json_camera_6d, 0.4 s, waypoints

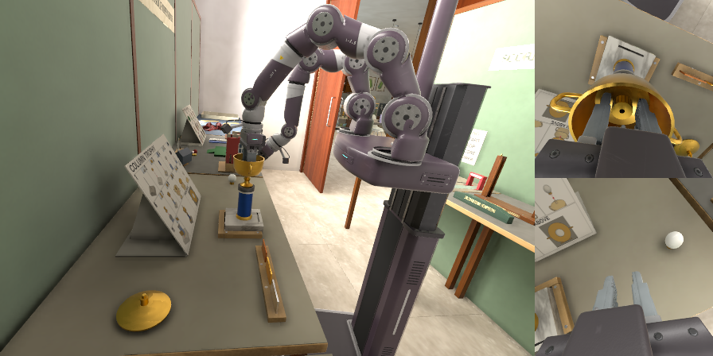R -73 -59 1138, -73 61 31, 13 -31 94, 24. L -64 -33 874, -11 94 33, 32 35 -88, 36. Base. Camera 484, 11 -94 -33
{"right": {"position": [-0.073, -0.059, 1.138], "rotation": [-0.670, -0.728, -0.146, 0.135, -0.313, 0.940], "gripper": 0.024}, "left": {"position": [-0.064, -0.033, 0.874], "rotation": [0.942, -0.009, 0.336, 0.318, 0.348, -0.882], "gripper": 0.036}, "base": [0.000, 0.000, 0.000]}

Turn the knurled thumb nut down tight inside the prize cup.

{"right": {"position": [-0.073, -0.059, 1.138], "rotation": [-0.671, -0.727, -0.146, 0.135, -0.314, 0.940], "gripper": 0.024}, "left": {"position": [-0.064, -0.033, 0.874], "rotation": [0.322, -0.281, 0.904, 0.941, 0.205, -0.271], "gripper": 0.036}, "base": [0.000, 0.000, 0.000]}
